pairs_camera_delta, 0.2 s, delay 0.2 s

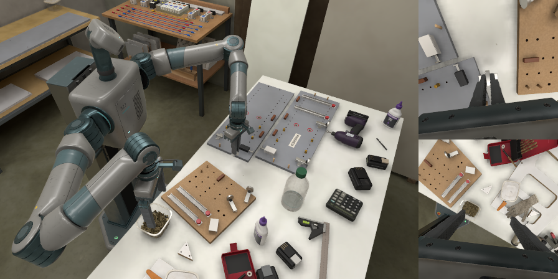R -165 208 933, 2 70 71, -13 71 -70, 122. L 129 55 1466, 2 70 71, -66 54 -52, 11. Base. Camera 1971, -2 -70 -71

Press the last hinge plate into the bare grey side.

R: position x=+0 y=+0 z=+0 rotation rx=-0.1 ry=+0.0 rz=+0.0 | L: position x=+25 y=-82 z=+81 rotation rx=+0.1 ry=-1.8 rz=-1.8 grip=-11 | base forward=+0 left=+0 turn_left=+0.0
